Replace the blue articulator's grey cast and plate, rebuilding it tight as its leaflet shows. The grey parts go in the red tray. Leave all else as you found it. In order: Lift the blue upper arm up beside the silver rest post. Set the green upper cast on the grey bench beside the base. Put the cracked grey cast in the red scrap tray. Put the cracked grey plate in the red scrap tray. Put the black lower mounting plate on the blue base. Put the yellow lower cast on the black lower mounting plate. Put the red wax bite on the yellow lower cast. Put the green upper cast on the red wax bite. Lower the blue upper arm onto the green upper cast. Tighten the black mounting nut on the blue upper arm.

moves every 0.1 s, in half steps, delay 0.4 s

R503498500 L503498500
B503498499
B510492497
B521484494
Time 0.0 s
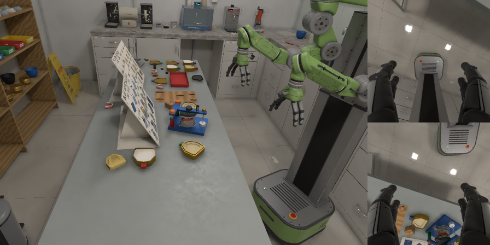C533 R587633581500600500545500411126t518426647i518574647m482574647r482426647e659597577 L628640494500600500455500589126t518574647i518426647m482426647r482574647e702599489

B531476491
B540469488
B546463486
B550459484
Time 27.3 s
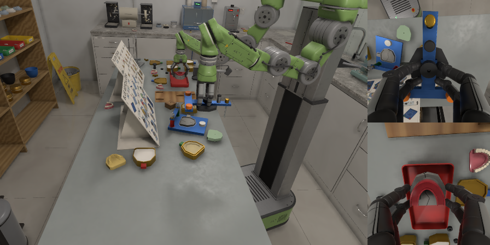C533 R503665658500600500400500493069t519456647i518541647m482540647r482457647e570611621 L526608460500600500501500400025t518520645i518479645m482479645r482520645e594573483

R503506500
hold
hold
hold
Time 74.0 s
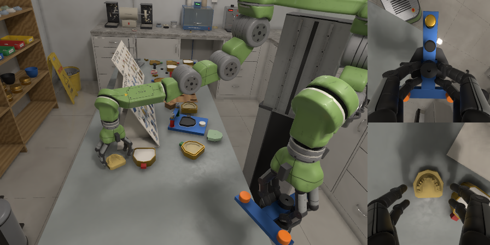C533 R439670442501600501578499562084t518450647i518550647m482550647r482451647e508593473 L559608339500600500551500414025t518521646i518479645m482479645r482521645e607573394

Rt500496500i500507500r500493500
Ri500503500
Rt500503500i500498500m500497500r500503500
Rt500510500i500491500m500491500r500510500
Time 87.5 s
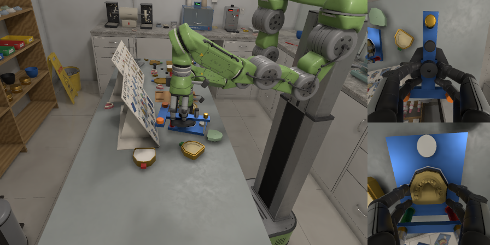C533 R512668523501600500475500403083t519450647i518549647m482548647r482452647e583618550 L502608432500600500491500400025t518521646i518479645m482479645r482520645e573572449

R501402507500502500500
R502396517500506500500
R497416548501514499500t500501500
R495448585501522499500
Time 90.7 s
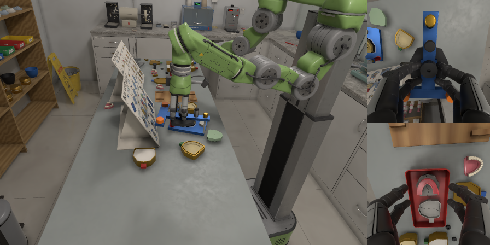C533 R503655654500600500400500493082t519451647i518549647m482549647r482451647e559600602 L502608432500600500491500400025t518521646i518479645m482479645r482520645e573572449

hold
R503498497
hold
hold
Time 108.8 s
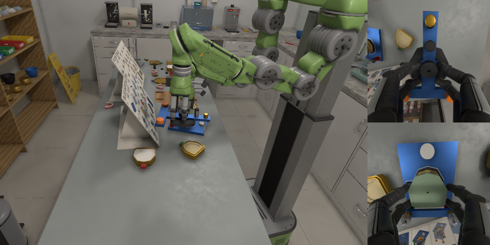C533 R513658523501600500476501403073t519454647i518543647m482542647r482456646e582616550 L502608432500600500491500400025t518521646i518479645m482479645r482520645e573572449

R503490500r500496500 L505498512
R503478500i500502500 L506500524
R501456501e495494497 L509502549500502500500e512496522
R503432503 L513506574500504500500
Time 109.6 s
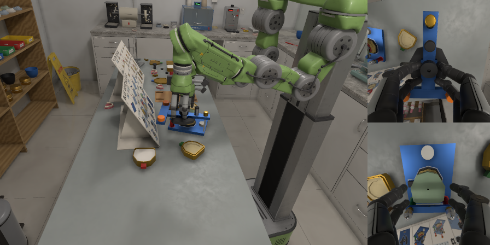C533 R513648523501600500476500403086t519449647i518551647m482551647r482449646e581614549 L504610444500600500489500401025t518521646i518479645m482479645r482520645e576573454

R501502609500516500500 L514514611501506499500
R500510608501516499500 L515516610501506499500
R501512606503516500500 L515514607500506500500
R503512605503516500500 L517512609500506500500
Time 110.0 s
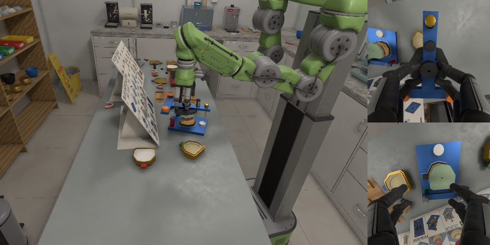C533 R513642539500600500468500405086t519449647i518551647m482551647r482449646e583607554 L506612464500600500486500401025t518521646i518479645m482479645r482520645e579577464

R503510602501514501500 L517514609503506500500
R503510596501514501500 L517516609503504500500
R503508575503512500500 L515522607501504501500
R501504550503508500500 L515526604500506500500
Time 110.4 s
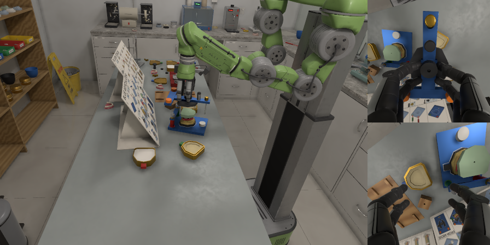C533 R513645564501600499456500410086t519449647i518551647m482551647r482449646e585609559 L509617489500600499482499402025t518521646i518479645m482479645r482520645e580581473

R501502526 L514540597501506499500
L513554590503504500500
L511572563
L508584533501502501500
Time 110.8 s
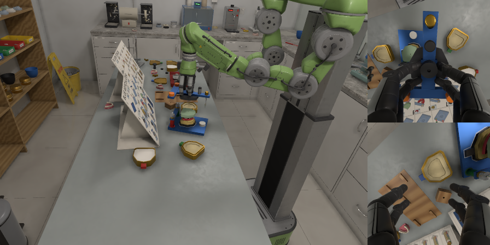C533 R513647578500600500450500413086t519449647i518551647m482551647r482449646e584610563 L512622512500600499478499402025t518521646i518479645m482479645r482520645e579585483

L505580509
L503562497
L502542496
L502530496
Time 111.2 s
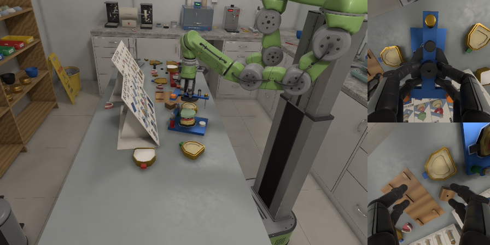C533 R513647579500600500450500413086t519449647i518551647m482551647r482449646e584610563 L513636523501600499477499403025t518521646i518479645m482479645r482520645e579596490

R503498500 L503518497501500501500
hold
hold
hold
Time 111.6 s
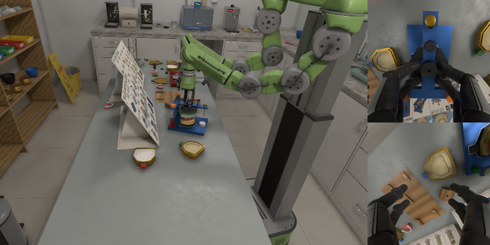C533 R513647579500600500450500413086t519449647i518551647m482551647r482449646e584610563 L513647523500600500476500403025t518521646i518479645m482479645r482520645e580602489

hold
hold
hold
R503496497 L502496496
R504496496
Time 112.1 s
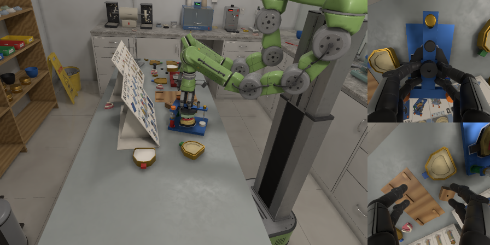C533 R513647579500600500450500413086t519449647i518551647m482551647r482449646e584610563 L513648523500600500476500403025t518521646i518479645m482479645r482520645e580603489

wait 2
L503498497
L501504499500498500500
L497512500
L499516501500498500500
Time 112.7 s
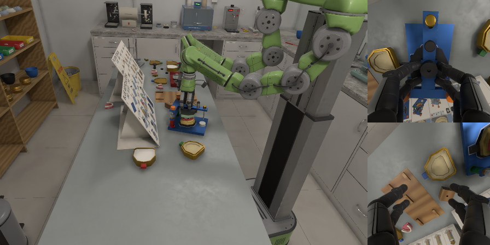C533 R513647578500600500450500413086t519449647i518551647m482551647r482449646e584610563 L513648523500600500476500403025t518521646i518479645m482479645r482520645e580603489

L501516499
L503512497
L503508497
L503504497
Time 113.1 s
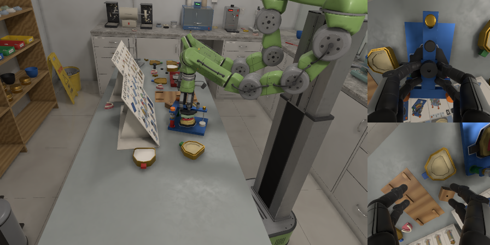C533 R513647578500600500450500413086t519449647i518551647m482551647r482449646e584610563 L512650523500600500478500403025t518521646i518479645m482479645r482520645e580603489

hold
hold
Lt500481492i500528486m500526489r500473487
Lt500493498i500510497m500509498r500490497
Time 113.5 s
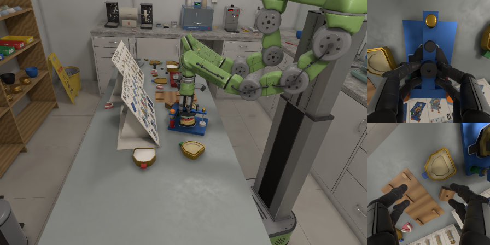C533 R513647578500600500450500413086t519449647i518551647m482551647r482449646e584610563 L512653523500600500478500403025t518521646i518479645m482479645r482520645e580604489

Lt500501500i500499500m500499500r500501500
Lt500501500i500499500m500499500r500501500
Lt500502500i500499500m500499500r500501500
Lt500502500i500499500m500498500r500501500
Lt500505500i500496500m500495500r500505500
Lt500505500i500494500m500494500r500506500
Li500493501m500493501r500507501
L503500500t500502501i500493501m500494501r500506501
Lm500495501r500505501
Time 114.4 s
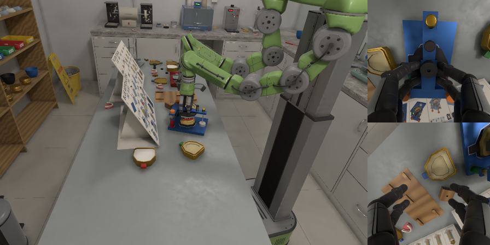C533 R513647578500600500450500413086t519449647i518551647m482551647r482449646e584610563 L512653523500600500478500403033t518525646i518476646m482476646r482524646e580604489

Li500496501m500496501
Lt500501500
Lm500498501
L503498497m500499501
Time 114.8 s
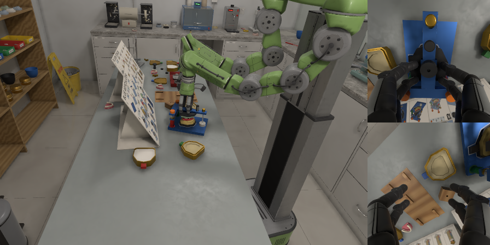C533 R513647578500600500450500413086t519449647i518551647m482551647r482449646e584610563 L512653523500600500478500403043t518529647i518469646m482470646r482530646e580604489

L503490497i500499501r500501501
L504482499i500501500r500499500
L503476500i500503500m500502500r500497500
L503480497499496501500m500503499
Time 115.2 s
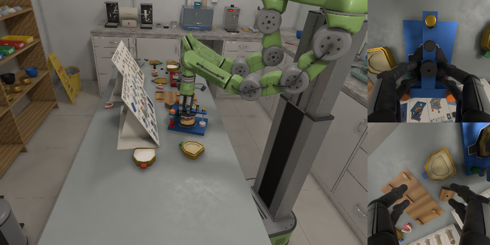C533 R513647578500600500450500413086t519449647i518551647m482551647r482449646e584610563 L512652523500600500478500403046t518530647i518467647m482468647r482532647e580604489

L503488497500492503500
L503496497500484503500
L502498496500472506500
L502498493500462508500
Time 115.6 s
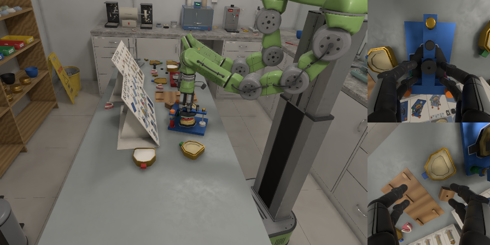C533 R513647579500600500450500413086t519449647i518551647m482551647r482449646e584610563 L513649523500600500479500402045t518530647i518469647m482469647r482530647e580603489

L502498493498454510500
L502498493500454508500
L503500495501458510500
L503500495501468507500
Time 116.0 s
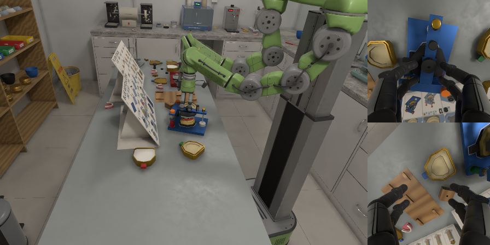C533 R513647578500600500450500413086t519449647i518551647m482551647r482449646e584610563 L512649522496600499497499400044t518530647i518470647m482470646r482530647e582605489

L503498495501478504500
L502502496500486503500
L503510497
L503512500
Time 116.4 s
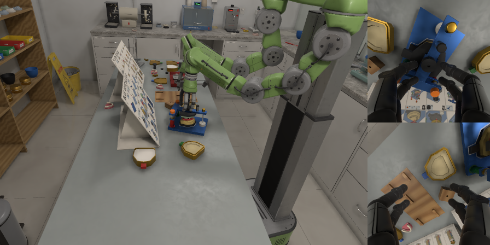C533 R513647578500600500450500413086t519449647i518551647m482551647r482449646e584610563 L512649521491600497526500403044t518530647i518470647m482470646r482530647e584608488

hold
hold
hold
hold
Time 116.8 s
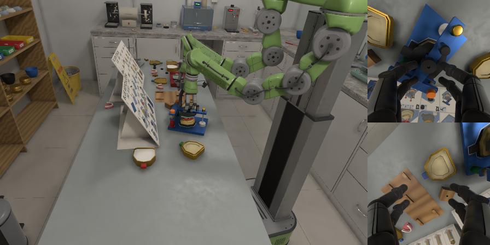C533 R513647578500600500450500413086t519449647i518551647m482551647r482449646e584610563 L512650521490599496532500405044t518530647i518470647m482470646r482530647e584609488

hold
L500500497
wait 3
L503498497
hold
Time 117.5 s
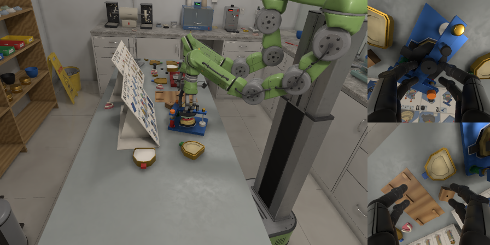C533 R513647578500600500450500413086t519449647i518551647m482551647r482449646e584610563 L512651521490599496532500405044t518530647i518470647m482471646r482530647e584609488

hold
hold
Lt500494500i500506500m500505500r500494500
Lt500489500i500512500m500511500r500488500
Lt500488500i500513500m500512500r500487500
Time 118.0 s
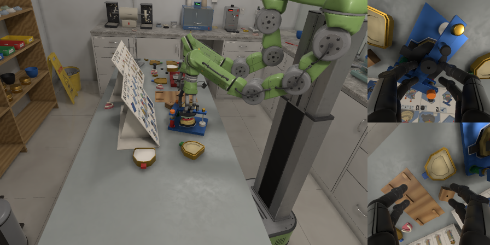C533 R513647578500600500450500413086t519449647i518551647m482551647r482449646e584610563 L512651521490599496532500405044t518530647i518470647m482471646r482530647e584609488

Lt500491500m500512500r500488500
Lt500496498i500508497m500505498r500494498
Lt500494497i500511495m500505497r500494496
L501502499500502500500t500488496i500518494m500509496r500490495
L501500499500506500500t500487497i500519495m500509498r500491497
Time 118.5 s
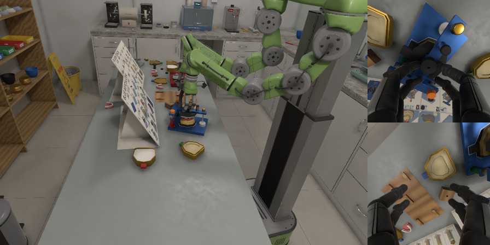C533 R513647578500600500450500413086t519449647i518551647m482551647r482449646e584610563 L512650521490599496532500405028t518521648i518477648m482482647r482517647e584608488

L501500499500514500500t500486496i500520494m500508498r500492498
L501502501501522501500t500486495i500521493m500506498r500494498
L501502501501530501500t500485495i500522492m500505498r500495498
L500502503499536501500t500484494i500523491m500506497r500494497
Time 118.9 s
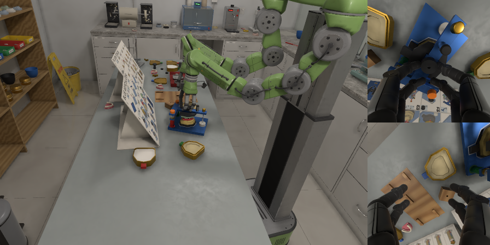C533 R513647579500600500450500413086t519449647i518551647m482551647r482449646e584610563 L512650521490599497529500404026t518520647i518478648m482492643r482507642e584608488

L501502504499538501500t500484494i500524491m500508497r500493497
L501500504500538500500t500483494i500525490m500509496r500492496
L503500503500538500500t499482493i500526489m500510495r500491495
L504500504500538500500t499481493i500527489m500510495r500490495
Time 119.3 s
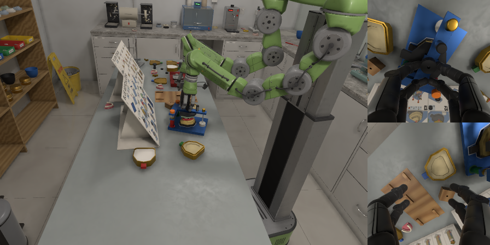C533 R513647578500600500450500413086t519449647i518551647m482551647r482449646e584610563 L512650522489599499508500400024t519519647i518479647m482493643r482505642e584609488

L504500504499538501500t499481492i500528488m500511494r500489494
L504500504500538500500t499480492i500529487m500512494r500488494
L504500504501538501500t499479491i500531486m500514493r500487493
L504500504501538501500t499478490m500515492r500485492
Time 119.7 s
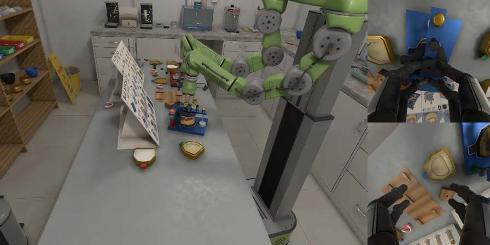C533 R513647578500600500450500413086t519449647i518551647m482551647r482449646e584610563 L512650523490599502484500401024t519519647i518480647m482494643r482505642e585608487

L504500504500538500500t499477490i501533485m500516492
L504500504500538500500t499476490i501534484m500517491r500483491
L505500503500538500500t499476489i501535483m500518490r500482490
L505500503501538501500t499475488i501536482m500519489
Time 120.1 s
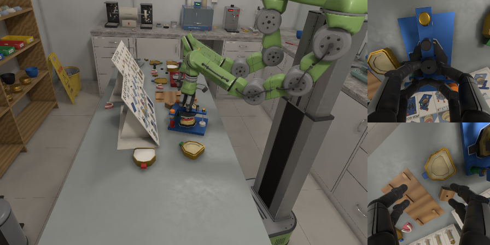C533 R513647578500600500450500413086t519449647i518551647m482551647r482449646e584610563 L512650524490599505459500409023t519519647i518480647m482494642r482505642e585608487

L505500503500534500500t498474488i501537481r500481489
L507502502500530500500t498473487i501538480m500521488r500480488
L506502500499526501500i501539479r500479488
L507502499499520501500i502539479
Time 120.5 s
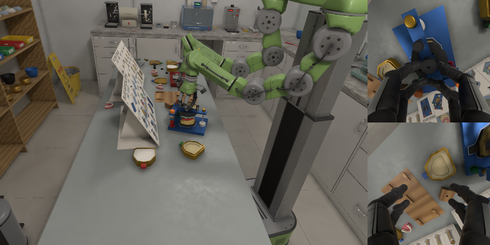C533 R513647578500600500450500413086t519449647i518551647m482551647r482449646e584610563 L512650525492599507437500422023t520519647i518480647m482494642r482504642e585608487

L507502499499514501500i502539479
hold
hold
L506502497499506499500t497473487m500520488r500480488
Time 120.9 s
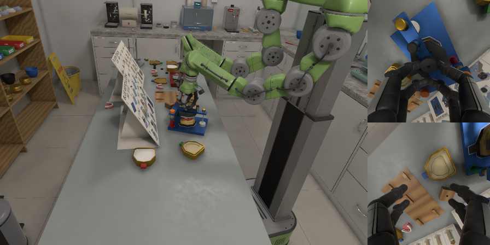C533 R513647579500600500450500413086t519449647i518551647m482551647r482449646e584610563 L513650526492599509425500433024t521519647i518479648m482494642r482504642e584607487

Lt497484493i500526488m500507496r500494496
Lt498508500i500497498m500480504r500521505
Lt498525500i500476499m500461504r500540505
L504500496t498529500i500471499m500460504r500541504
Lt498524499i500473499
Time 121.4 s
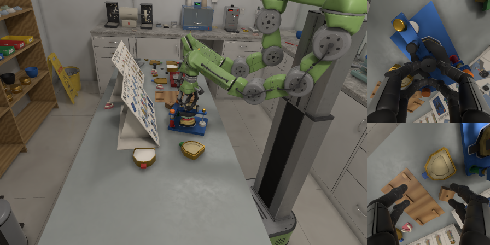C533 R513647579500600500450500413086t519449647i518551647m482551647r482449646e584610563 L513650526493599509425501434025t522519647i518479648m482494642r482504642e584607487

Lt499509499i500488499r500515499
Lt499501500i500497500r500506500
L503490500i500501500r500502500
L503480500
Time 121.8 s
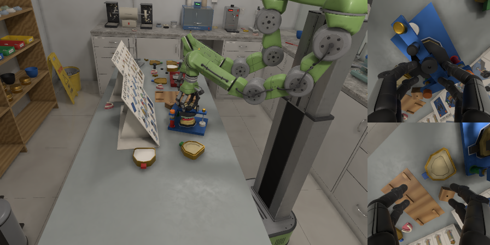C533 R513647578500600500450500413086t519449647i518551647m482551647r482449646e584610563 L513650525493599509423500436071t520544647i518458647m482459647r482540647e585607487

L501458499i500501500
L503434497
L502418482499494499500
L500420455497488497500
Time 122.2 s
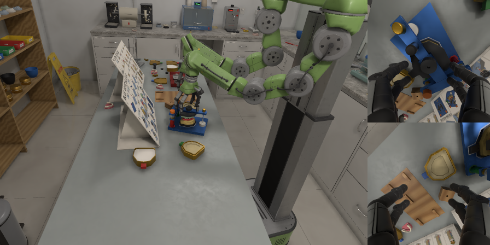C533 R513647578500600500450500413086t519449647i518551647m482551647r482449646e584610563 L513649526493599509423500436081t518548647i518452646m482452647r482548647e584607487

L498432429499480496500
L499452409497476494500
L500466398496472493500
L499476394495470491500
